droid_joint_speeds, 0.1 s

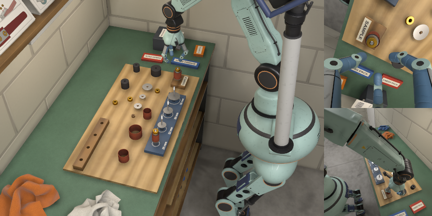R joints 23 22 107 3 46 -23, 423 -180 139, -1 0 -100, 100 -3 -1, 47, tips 0 -32 147, 27 16 146, -27 15 146. Torso joints 287. Base. Camera 49 1290 1268, 20 -69 -69, -96 -28 0

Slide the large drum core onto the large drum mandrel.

[-0.33, 0.34, -0.48, -0.06, 0.12, 0.38, 0.65, 0.000, 0.000, 0.000, 0.000, 0.000, 0.000, 0.000, 0.000, 0.000, 0.000, 0.000, 0.000, 0.00]
